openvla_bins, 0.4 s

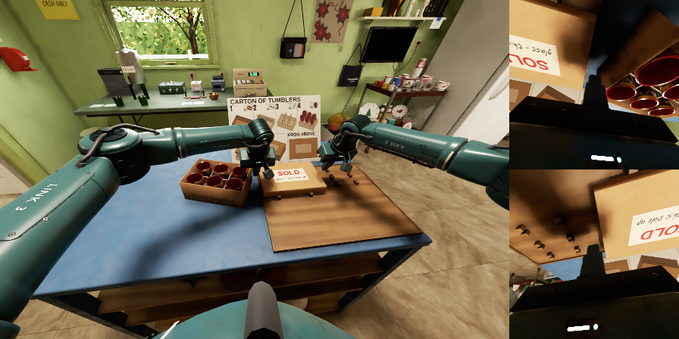R 269 -10 651, -5 50 86, -99 8 -10, 0. L 4 11 624, -4 50 86, -99 9 -10, 0. Base. Head 2 38. Camera 476, 0 -79 -62

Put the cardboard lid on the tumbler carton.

125 145 141 128 129 128 0 132 144 142 128 128 128 0 128 128 128 128 128
